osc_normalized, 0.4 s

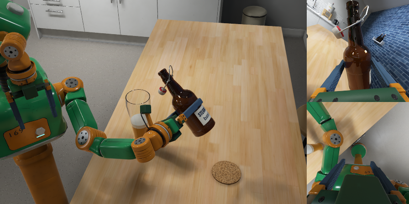R 226 39 1229, 0 0 -100, 0 -100 0, 80. L 374 451 1184, -38 92 -5, 65 31 69, 76. Camera 987 -23 1828, -68 39 -63, 52 85 -3

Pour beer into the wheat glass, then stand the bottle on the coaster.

[-0.002, 0.002, 0.000, 0.000, 0.000, 0.000, -1.00, 0.013, -0.027, -0.003, 0.005, -0.023, 0.015, -0.65]
